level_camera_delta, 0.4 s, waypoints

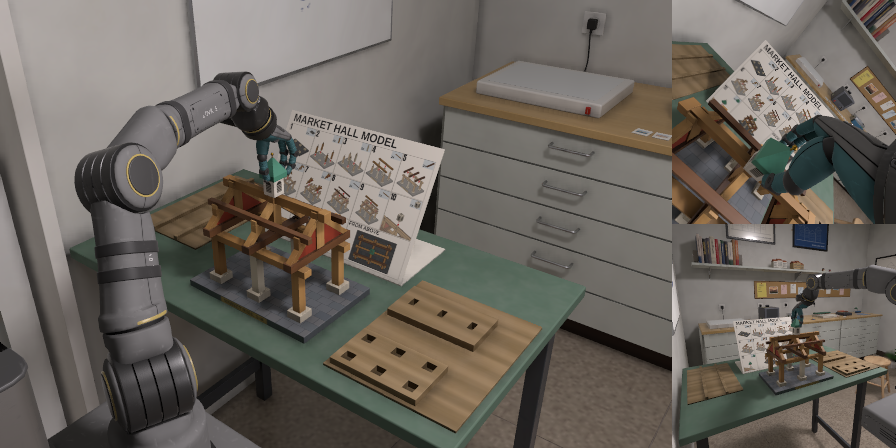R -117 527 1182, -2 100 2, 61 -1 79, 36, tips 12 13 105, 18 62 106, 3 62 106. Base. Camera 803, 0 48 88, 100 0 0

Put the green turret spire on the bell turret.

R500500500500500500517t500492500i500511500m500510500 B500500500
